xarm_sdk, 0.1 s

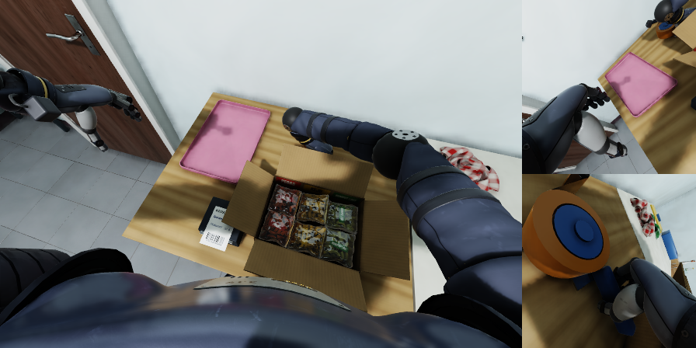R 556 -147 19, -29 -5 -96, 19 -98 0, 20, tips 16 27 124, 21 65 126, 4 59 125, -12 56 122, -27 58 109. L 398 369 308, 0 0 -100, -94 34 0, 86, tips 15 3 124, 21 -97 125, 4 -97 125, -13 -98 121, -27 -96 106. Base. Head 7 60. Camera 116 8 669, 49 6 -87, 12 -99 0
right.set_servo_cartesian([556.4, -147.0, 18.9, -179.8, 17.0, 11.0])
right.set_gripper_position(176)
right.move_thumb(15.6, 27.0, 124.4)
right.move_index(20.7, 64.7, 126.2)
right.move_middle(4.0, 58.9, 124.8)
right.move_ring(-12.4, 55.7, 121.9)
right.move_little(-27.2, 57.9, 109.3)
left.set_servo_cartesian([398.3, 369.0, 307.7, 180.0, 0.1, -110.0])
left.set_gripper_position(757)
left.move_thumb(15.0, 3.3, 124.4)
left.move_index(20.6, -97.0, 125.3)
left.move_middle(3.6, -97.5, 125.2)
left.move_ring(-12.7, -98.2, 121.3)
left.move_little(-27.1, -96.2, 106.4)
base.move(0.0, 0.0, 0.0)
head.move(6.9, 60.1)

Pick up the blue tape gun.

right.set_servo_cartesian([560.0, -147.5, 19.6, -179.9, 15.5, 11.5])
right.set_gripper_position(47)
right.move_thumb(15.9, 37.6, 122.1)
right.move_index(20.3, 54.9, 123.6)
right.move_middle(4.1, 57.4, 124.3)
right.move_ring(-12.5, 56.5, 121.9)
right.move_little(-27.1, 57.9, 109.3)
left.set_servo_cartesian([398.1, 368.9, 307.9, 179.9, 0.1, -109.9])
left.set_gripper_position(760)
left.move_thumb(15.2, 3.8, 124.4)
left.move_index(20.6, -97.2, 125.2)
left.move_middle(3.7, -97.0, 125.1)
left.move_ring(-12.6, -97.3, 121.5)
left.move_little(-27.8, -97.8, 106.2)
